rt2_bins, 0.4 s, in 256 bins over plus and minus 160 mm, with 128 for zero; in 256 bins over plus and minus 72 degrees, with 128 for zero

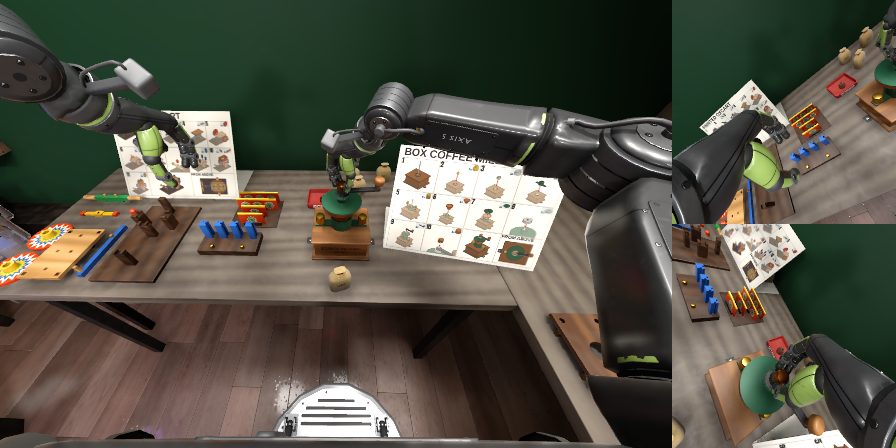R 552 -11 223, -1 -1 -100, 82 57 -1, 20, tips 15 29 124, 24 64 126, 6 64 126, -10 40 66, -21 39 60. L 459 293 322, 0 0 -100, -100 2 0, 48, tips 15 -15 124, 24 -78 125, 7 -78 125, -10 -40 66, -21 -39 60. Base. Head 0 47. Camera 103 2 557, 69 0 -73, 0 -100 0

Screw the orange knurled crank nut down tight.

0 128 128 128 128 128 145 251 129 139 125 128 123 127 128 123 126 128 128 124 129 128 124 128 128 128 128 128 128 127 128 128 128 128 128 128 128 128 128 128 128 128 128 128 128 128 128 128 128 128
